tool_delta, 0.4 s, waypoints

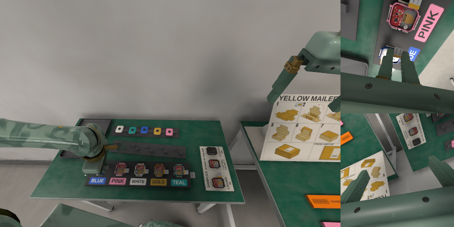R 282 186 207, 0 100 0, -98 0 22, 110. L -263 526 195, -14 99 0, 6 0 -100, 16. Base. Camera 585, 0 74 68, 100 0 0

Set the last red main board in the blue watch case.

R500500500 L496503505501499508497 B500500500
